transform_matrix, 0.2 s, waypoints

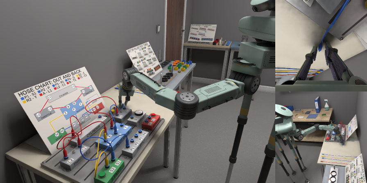R 838 -203 29, 24 -40 -88, 97 19 18, 24. Base. Camera 743 890 579, 0 -92 -40, -100 1 -3
matrix: -0.096 0.966 0.239 0.838 0.896 0.189 -0.401 -0.203 -0.433 0.176 -0.884 0.029; gripper: 0.024
base: 0.000 0.000 0.000

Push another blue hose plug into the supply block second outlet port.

matrix: -0.095 0.967 0.236 0.838 0.897 0.186 -0.402 -0.203 -0.433 0.173 -0.885 0.022
